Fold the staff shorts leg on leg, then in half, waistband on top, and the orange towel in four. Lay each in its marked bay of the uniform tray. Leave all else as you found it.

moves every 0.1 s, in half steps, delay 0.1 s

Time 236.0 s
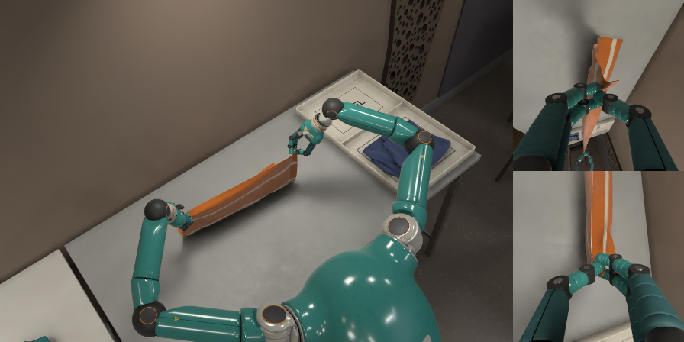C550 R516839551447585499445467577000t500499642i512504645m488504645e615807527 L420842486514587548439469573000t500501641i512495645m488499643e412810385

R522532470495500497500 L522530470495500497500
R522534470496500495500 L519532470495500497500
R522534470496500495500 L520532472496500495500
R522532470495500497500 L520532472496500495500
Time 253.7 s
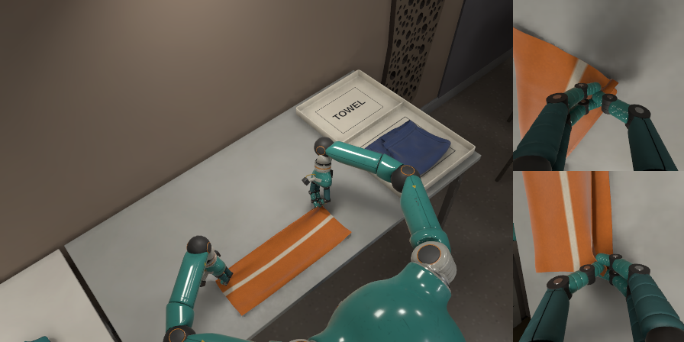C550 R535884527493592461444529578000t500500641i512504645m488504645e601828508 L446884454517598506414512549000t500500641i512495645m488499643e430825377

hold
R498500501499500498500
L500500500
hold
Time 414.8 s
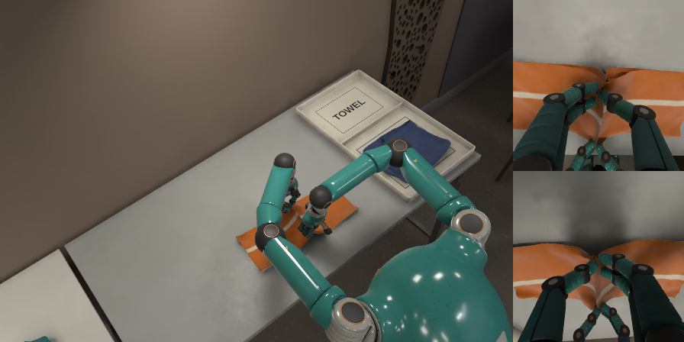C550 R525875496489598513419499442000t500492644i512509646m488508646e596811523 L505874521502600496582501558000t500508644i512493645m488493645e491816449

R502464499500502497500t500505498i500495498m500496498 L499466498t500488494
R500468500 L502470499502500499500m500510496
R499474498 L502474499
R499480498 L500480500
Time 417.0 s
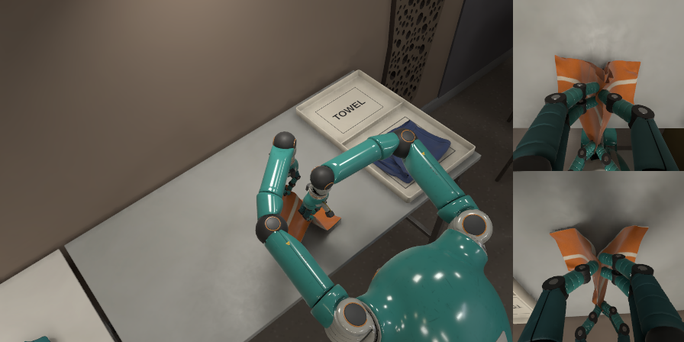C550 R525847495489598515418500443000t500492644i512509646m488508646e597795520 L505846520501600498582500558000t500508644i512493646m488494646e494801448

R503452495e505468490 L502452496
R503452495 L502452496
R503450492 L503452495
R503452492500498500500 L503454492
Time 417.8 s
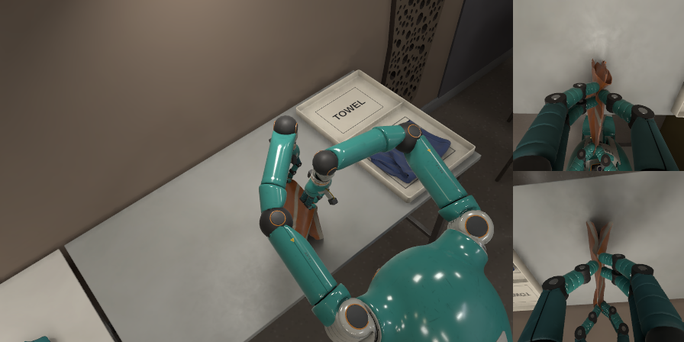C550 R526828492489598515419500442000t500492644i512508646m488508646e598786516 L506827517501600498581500558000t500508644i512493646m488494646e497792447

R500490497 L502490499
hold
R500500500 L500500500
hold
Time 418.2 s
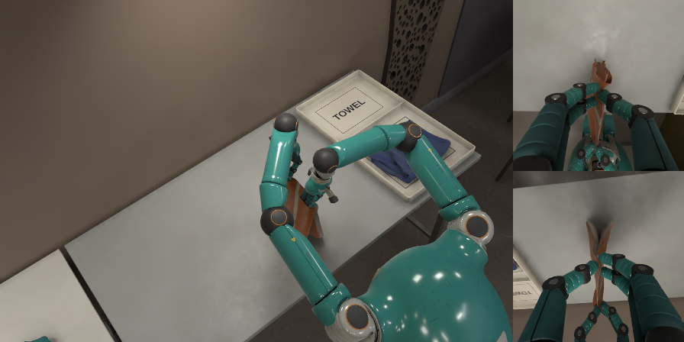C550 R526826491489598515419500442000t500492644i512508646m488508646e597785515 L507825516501600498581500558000t500508644i512493646m488494646e497791447

hold
hold
hold
hold
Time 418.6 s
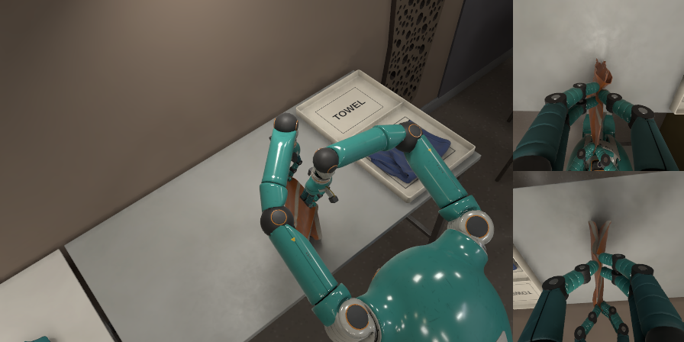C550 R526826491489598515419500442000t500492644i512508646m488508646e597785515 L507825516501600498581500558000t500508644i512493646m488494646e497791447

hold
hold
hold
hold
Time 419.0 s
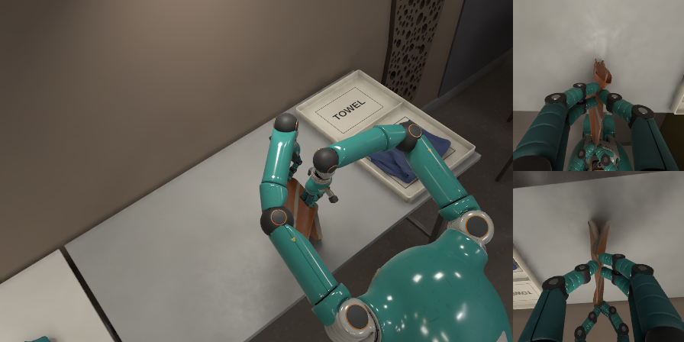C550 R526826491489598515419500442000t500492644i512508646m488508646e597785515 L507825516501600498581500558000t500508644i512493646m488494646e497791447

hold
hold
hold
hold
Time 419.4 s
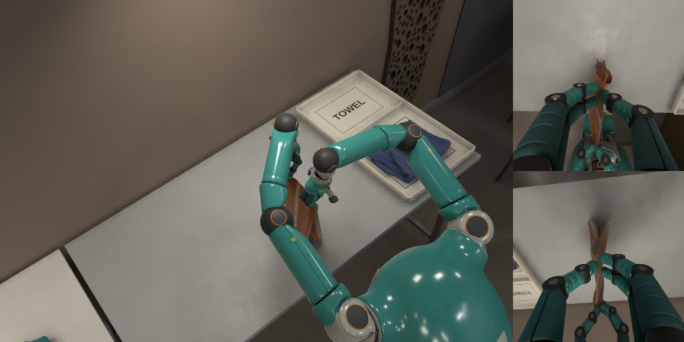C550 R526826491489598515419500442000t500492644i512508646m488508646e597785515 L507825516501600498581500558000t500508644i512493646m488494646e497791447

hold
hold
hold
hold
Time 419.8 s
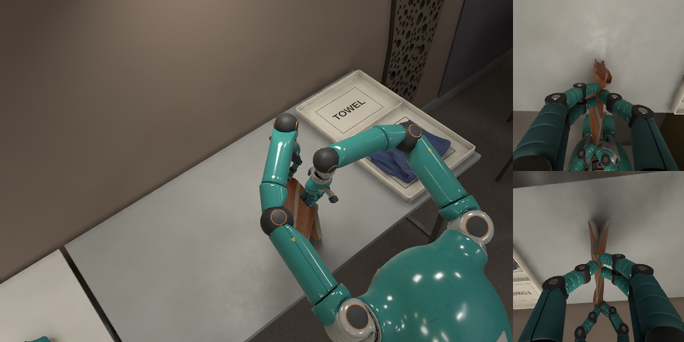C550 R526826491489598515419500442000t500492644i512508646m488508646e597785515 L507825516501600498581500558000t500508644i512493646m488494646e497791447

B492500500
B477500500
B461500500
Rt500506498i500494498 B452500499
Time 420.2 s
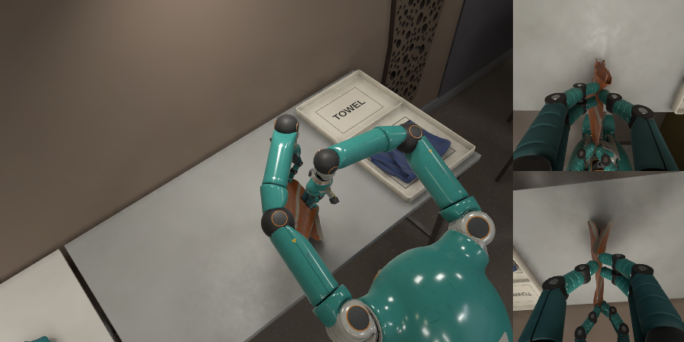C550 R529827487489598514419500442000t500492644i512508646m488508646e602785508 L509826512501600498581500558000t500508644i512493646m488494646e502791440

Rt500505498i500495498 B451500499
B459500499
L494504505500500500500 B474500500
B491500500
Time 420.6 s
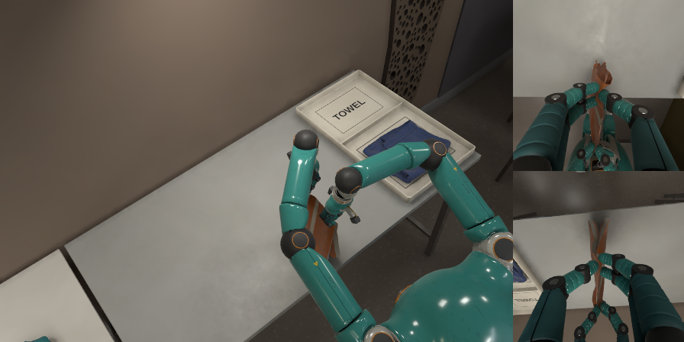C550 R542826470489598515418500442000t500492644i512508646m488508646e613785494 L522825495501600499582500558000t500508644i512493646m488494646e512791426

hold
hold
hold
hold
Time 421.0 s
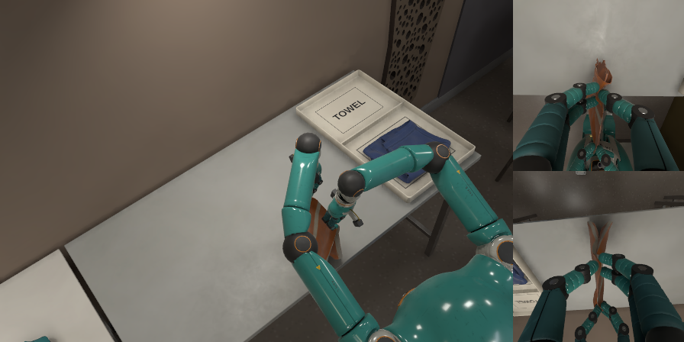C550 R541826471489598515418500442000t500492644i512508646m488508646e613785494 L522826496501600498582500558000t500508644i512493646m488494646e512791426

hold
hold
hold
hold
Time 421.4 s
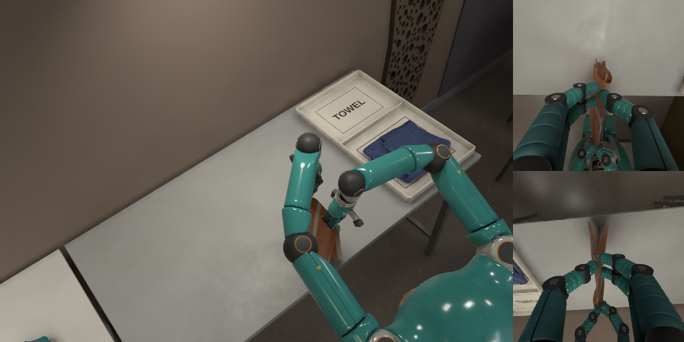C550 R542826470489598515418500442000t500492644i512508646m488508646e613785494 L522825495501600498582500558000t500508644i512493646m488494646e512791426

hold
hold
hold
hold
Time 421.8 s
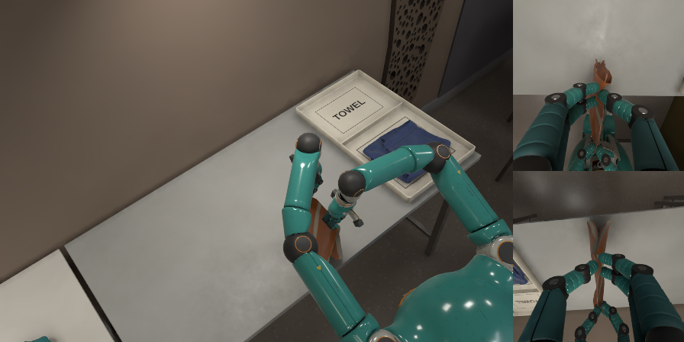C550 R542826470489598515418500442000t500492644i512508646m488508646e613785494 L522825495501600498582500558000t500508644i512493646m488494646e512791426

hold
hold
R500500500
hold
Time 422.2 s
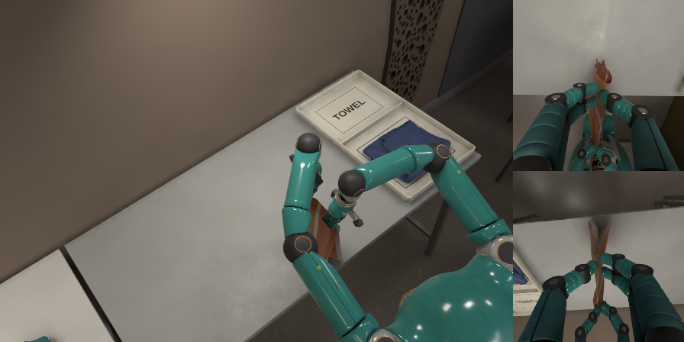C550 R542826470489598515418500442000t500492644i512508646m488508646e613785494 L522825495501600498582500558000t500508644i512493646m488494646e512791426

hold
hold
hold
hold
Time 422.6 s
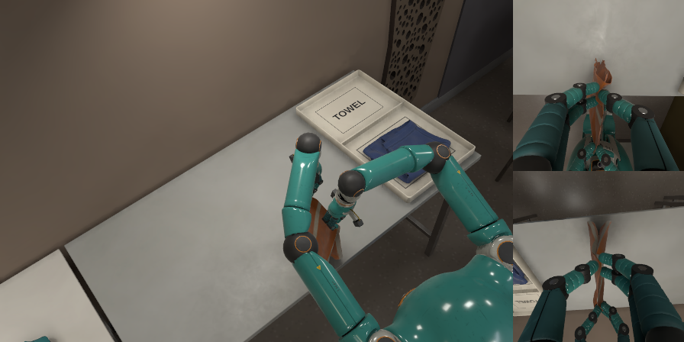C550 R542826470489598515418500442000t500492644i512508646m488508646e613785494 L522825495501600498582500558000t500508644i512493646m488494646e512791426

hold
hold
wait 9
R489500488 L489500488
R479500476 L478500474e471488473
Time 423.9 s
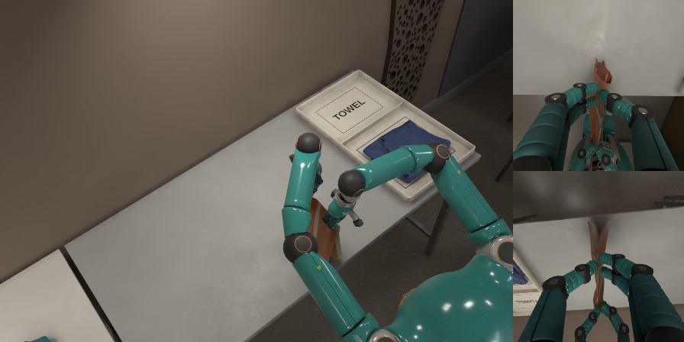C550 R541826469489598515418500442000t500492644i512508646m488508646e612785493 L522825494501600498582500558000t500508644i512493646m488494646e511791425

R467500462500498500500 L467500462501498502500e459486459
R463500455 L460500455e453492456
R462500454502498499500 L459502453502498499500
R460500455 L459500453502498499500
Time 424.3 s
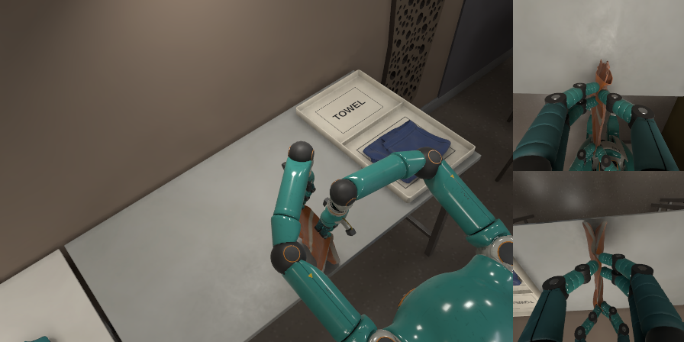C550 R533826460489598515419500441000t500492644i512508646m488508646e603784486 L513825485500600500581500559000t500508644i512493646m488494646e501789415

R459502453501498502500t500506498i500494498 L458500452500498500500
R459500453501498502500t500505498i500495498 L458500452500498500500
R462500454 L459500453500498500500
R460502455500498500500 L457500455500498500500
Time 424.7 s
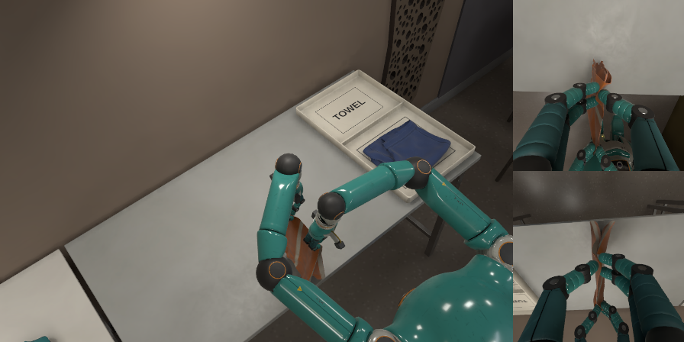C550 R525826450489598516420501440000t500492644i512508646m488508646e594784477 L504826475500600500580500560000t500508644i512493646m488494646e493790405

R460500455e466494450 L457500455501498502500
R460500455501498502500 L460500455
R466500458 L464500459500498500500
R472502466500498500500t500507497i500493498m500494498 L470500465
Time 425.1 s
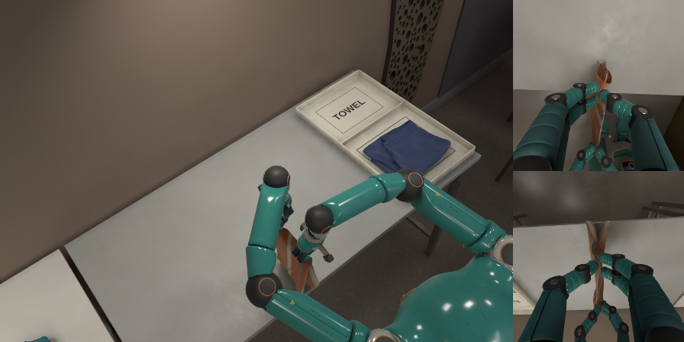C550 R516826441489598516421501439000t500492644i512508646m488508646e587784466 L496826465500600501579500561000t500508644i512493646m488494646e487791394

R479500476t500506498i500494498m500495498 L476500476500498500500
R485500483 L483500483
R492500491 L492500491
hold
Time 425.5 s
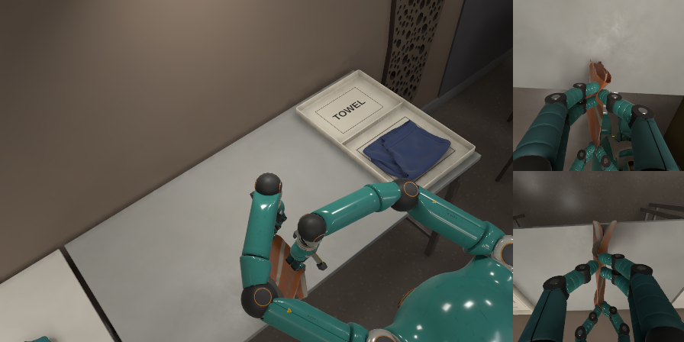C550 R513827437489598516421501439000t500492645i512508647m488508646e584785461 L492826461500600501579500562000t500508644i512493646m488494646e485791390

Rm500494498
hold
hold
R508502506 L508504506
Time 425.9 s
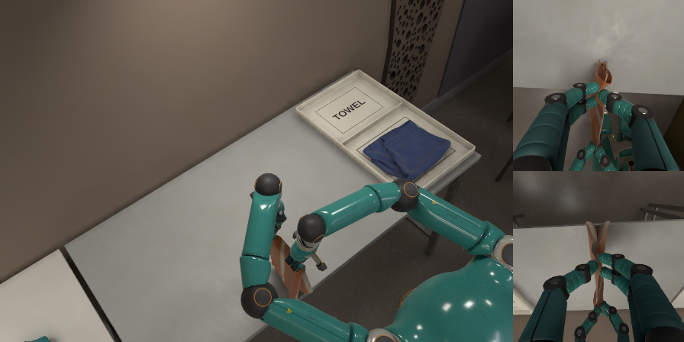C550 R513827437489598516421501439000t500492645i512508647m488508646e584785461 L492826461500600501579500562000t500508644i512493646m488494646e485791390

R518504514501498502500 L518506514498500501500
R527508522 L525510523
R532512525498500501500 L531512526500500503500
R534514526 L534516526
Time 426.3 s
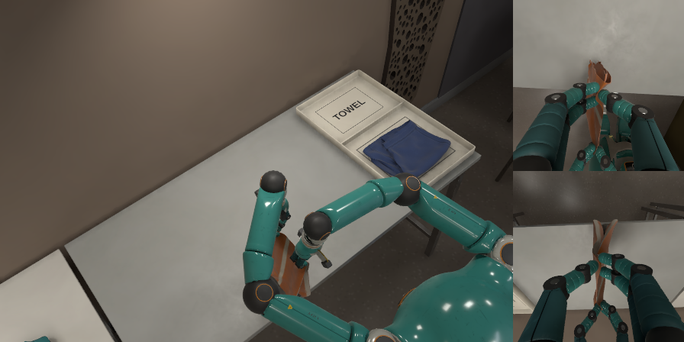C550 R518828441488598516422500438000t500492645i512508647m488508646e588785469 L497828465498600500579501562000t500508644i512493646m488494646e487792395

R532514525498500501500e530498543 L532516525498500501500
R532516525 L532516525e514498525
R532516525498500501500 L531516526498500501500
R531516526 L531516526
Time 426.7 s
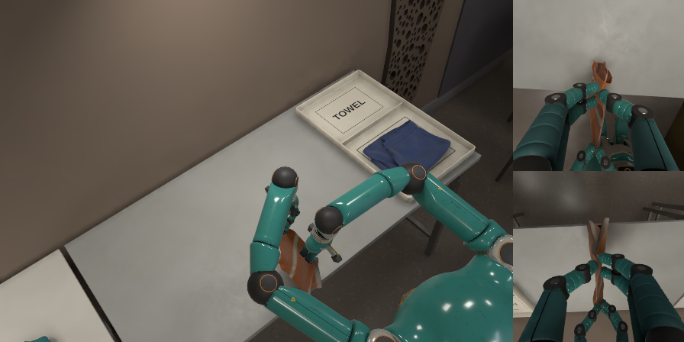C550 R525832446486598515422499438000t500492645i512508647m488508646e594786478 L504831471497600499579503562000t500508644i512493646m488494646e490792401

R531518526498500501500 L531520523500500503500
R531520523498498501500 L531522523498500504500
R530522522497498503500 L531522523
R528522523 L530522525498500501500
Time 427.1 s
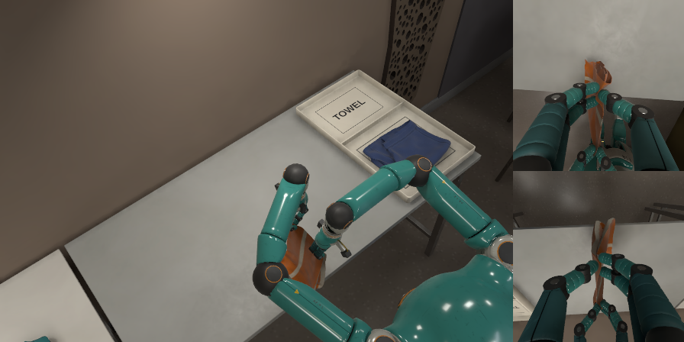C550 R531836452484598514422496437000t500492645i512508647m488508646e601789486 L511836476495600498579505562000t500508644i512493646m488494646e493793407

R528522523497500503500 L527524522497500503500
R526520520 L524522519
R522518516498500501500 L522520516500500503500
R515516511498500501500 L515514511500500503500
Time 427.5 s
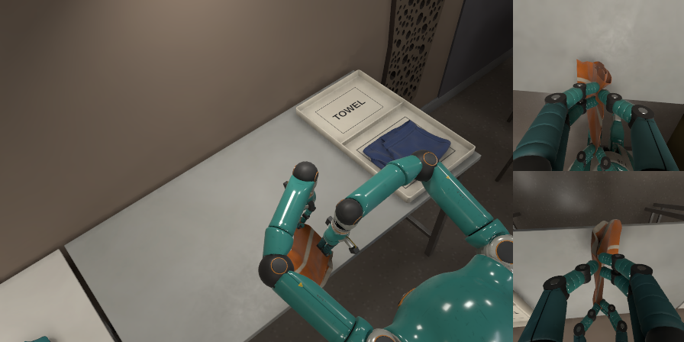C550 R537841456483598512422494437000t500492645i512508647m488507646e606792493 L516840480493600497578507562000t500508644i512493646m488494646e496795413

R509512508 L509510508
R504504505 L505506506
L501502502
R500500500t500507497
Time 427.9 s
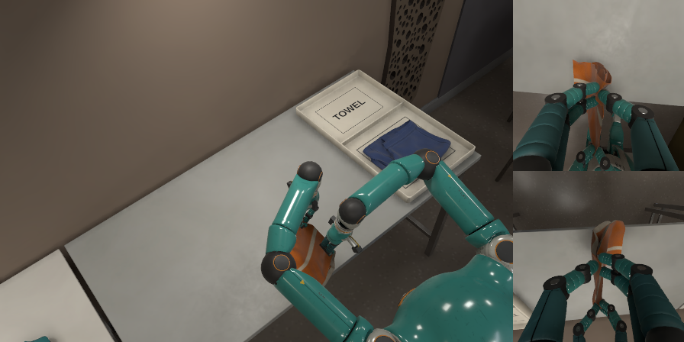C550 R538842457482598512422493437000t500492645i512508647m488507646e608793494 L518842481493600496578508562000t500508644i512493646m488494646e497796414

hold
hold
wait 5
R507508505500498503500 L507508505498500501500
R514516509 L514516509497500503500
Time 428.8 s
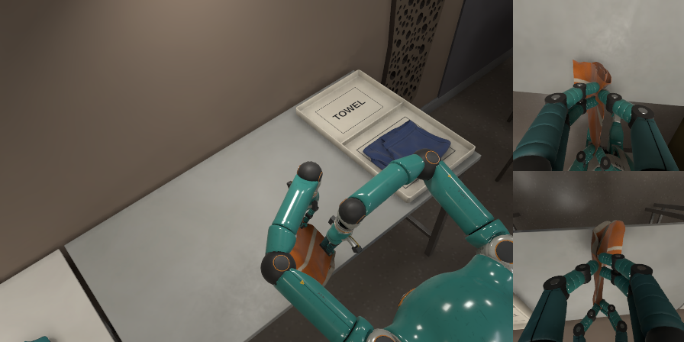C550 R538843458481598512423493437000t500492645i512508647m488507646e609793495 L518842481492600496578508562000t500508644i512493646m488494646e498796414

R522524516497500503500 L520524517497500503500
R524528519497500503500 L524528519498500504500
R524530519497500505500e537516526 L524530519498500504500
R524530519497498505500e535512522 L524530519498500504500
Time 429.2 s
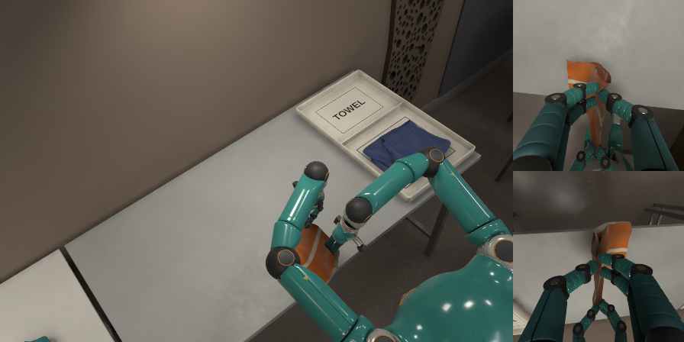C550 R543849461479597510423490437000t500493644i512506646m488507646e615797500 L523848485490599494578512561000t500508644i512493646m488494646e501798420

R524530519497498503500i500495498e535514522 L524530519498500504500
R526530517497498503500e533520522 L526530517497500503500
R526528517497500503500 L526528520497500503500
R526530520497500503500 L526530520498500504500
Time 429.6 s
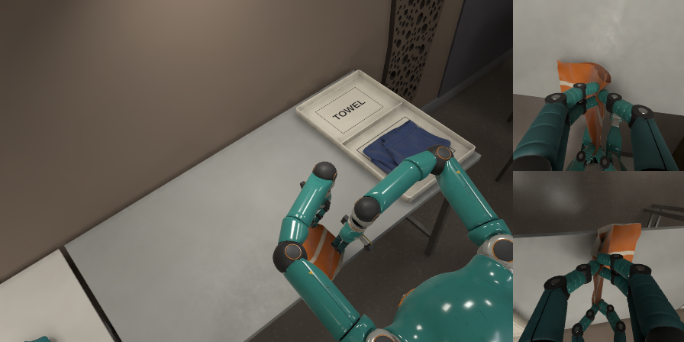C550 R549855465476597508424486436000t500493644i512506646m488507646e623801505 L528855489487599492578515561000t500508644i512493646m488494646e507801425

R526530520497498503500 L524530519498500504500
R524530519497498505500 L524530519498500504500
R524530519497500505500 L524530519497500505500
R524530519495500504500 L524530519497500505500
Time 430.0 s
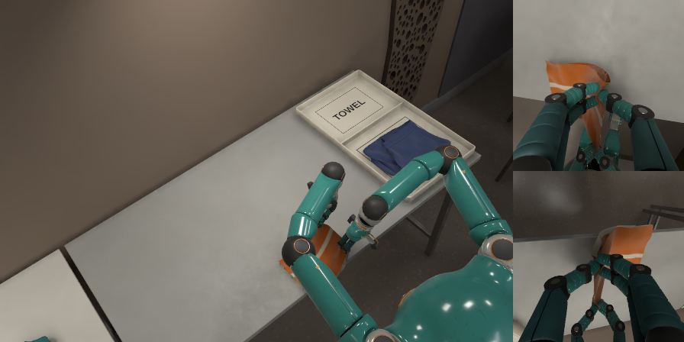C550 R555863470472596505425482436000t500493644i512506646m488507646e631806509 L534862494483598489577520561000t500508644i512493646m488494646e513805431

R524530519495498504500 L524530519497500505500
R524530519497498505500 L526530520497500505500
R526530520497500505500 L526530520497500505500
R526530520497500505500 L524530519497500505500
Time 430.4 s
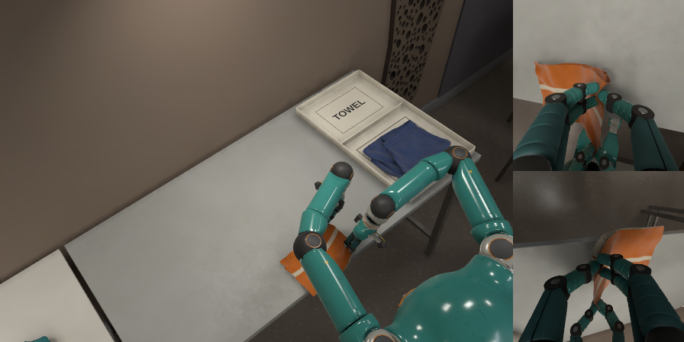C550 R559869474469595502426478436000t500493644i512506646m488507646e640811511 L539868498480597487576524560000t500508644i512493646m488494646e522809436

R524530519497498505500 L524530519497500505500
R523530520497498505500 L524530519497500505500m500511495
R520526517 L522528516498500504500
R518522514497500503500 L518524514498500504500
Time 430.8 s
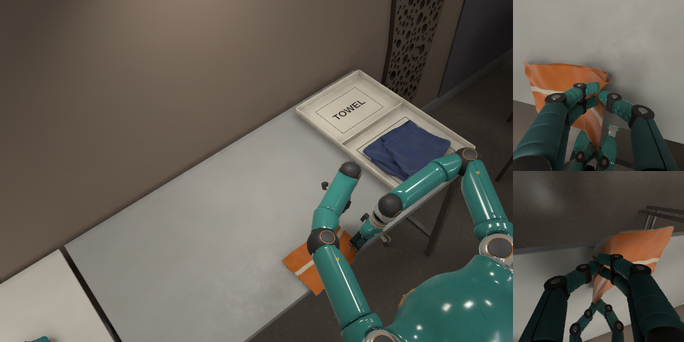C550 R564875478466594500428474436000t500493644i512506646m488507646e650815513 L544874501477596484575528560000t500508644i512493646m488494646e531813441

R514516509 L512518511
R509512508498500501500 L509512508498500501500
R505506503
R501502502 L501502502
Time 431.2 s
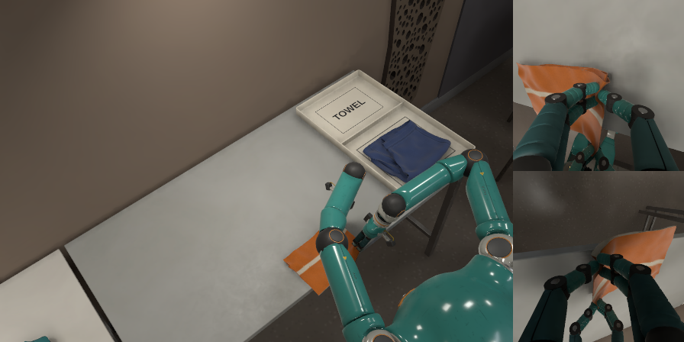C550 R566878479465594499428472436000t500493644i512506646m488507646e653817513 L546877503476595483575530560000t500508644i512493646m488494646e536815442

hold
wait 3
R503504503 L504502502
R505506503 L505506503
R505508503498500501500 L507510505
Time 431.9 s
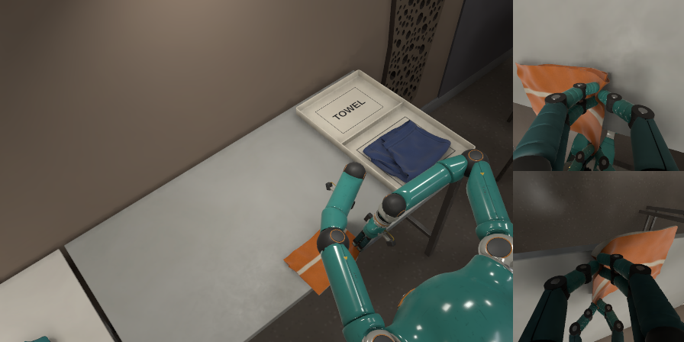C550 R567878480465594499428472436000t500493644i512506646m488507646e654817513 L546878504476596483575529559000t500508644i512493646m488494646e537816443

R505508503 L504508505
R505510503 L504508505
R505510503 L505510503
R505508503 L505510503
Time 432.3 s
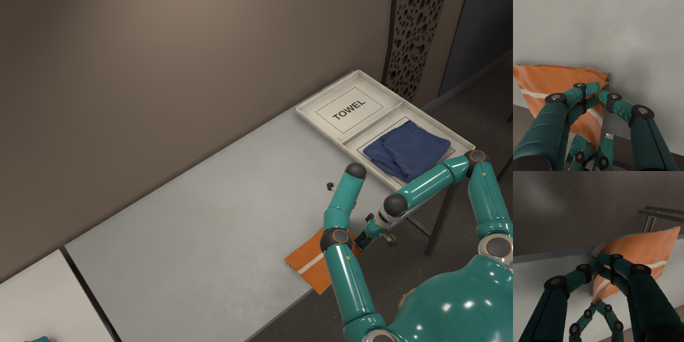C550 R568880480464593498428472436000t500493644i512506646m488507646e656818513 L547879504476596483575529560000t500508644i512493646m488494646e539817443

R504508505 L504508505
R503508503 L503508503
R503508503 L504508502501500502500
R504508502 L504508502
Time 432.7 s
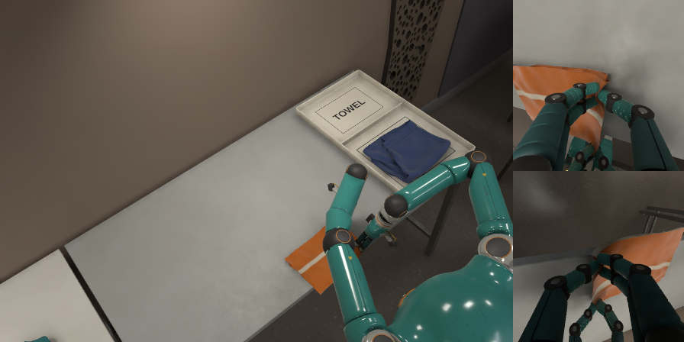C550 R569882481464593498428472436000t500493644i512506646m488507646e657819513 L548881505475595484575530560000t500508644i512493646m488494646e541819444

R504508502 L504508505
L503506503
R501502502
Re503492500
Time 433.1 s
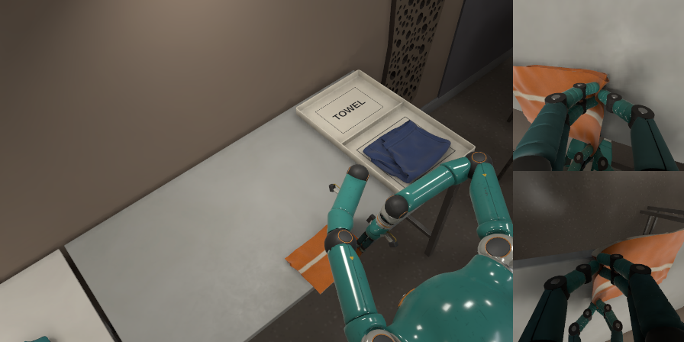C550 R569883481464593498428472436000t500493644i512506646m488507646e658819513 L549882506475595484575530560000t500508644i512493646m488494646e542819444

hold
hold
hold
hold
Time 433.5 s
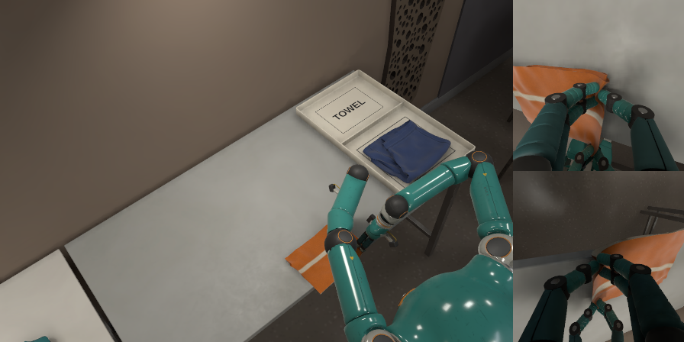C550 R569883482464593498428471436000t500493644i512506646m488507646e658818513 L549882506475595484575530560000t500508644i512493646m488494646e542819444

Rt500503498i500498499m500497499 Lt500489495i500508496m500508496
Rt500496500i500505500m500504500 L500500500499502498500t500500499i500499499m500498499
Rt500494501i500506501 Lt500505501i500495501m500494501
Rt500485501i500515501m500514500 L500500500500500500500t500515501i500485501m500485501
Rt500494501i500506501m500506501 Lt500509501i500492501m500492501
R499500498502500499500t500489500i500511500m500511500 Lt500512501i500488501m500488501
